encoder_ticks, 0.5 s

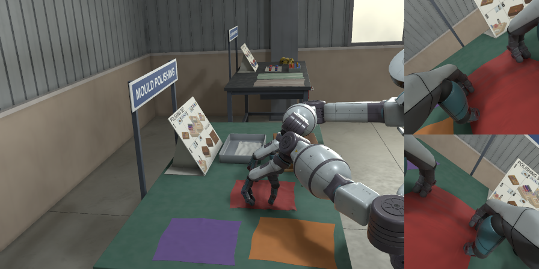R joints 116 31 -79 115 48 -92 78, 732 16 27, 1 -1 -100, 100 0 1, 47, tips 21 24 153, 30 92 154, 6 92 155. L joints 110 57 -71 121 53 -81 62, 732 210 27, 0 0 -100, -100 0 0, 47, tips 21 -24 153, 30 -92 155, 6 -92 155. Torso joints 291. Base. Camera 627 1549 733, 22 -92 -31, -98 -21 -6
3371,2406,1147,3353,2592,997,2937,47,21,24,153,30,92,154,6,92,155,3295,2702,1244,3421,2649,1126,2749,47,21,-24,153,30,-92,155,6,-92,155,291,0,0,2048

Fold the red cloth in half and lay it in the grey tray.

3367,2406,1145,3354,2588,999,2939,47,21,25,153,30,92,154,6,92,154,3290,2703,1243,3423,2644,1130,2750,47,21,-24,153,30,-91,155,6,-92,155,291,0,0,2048
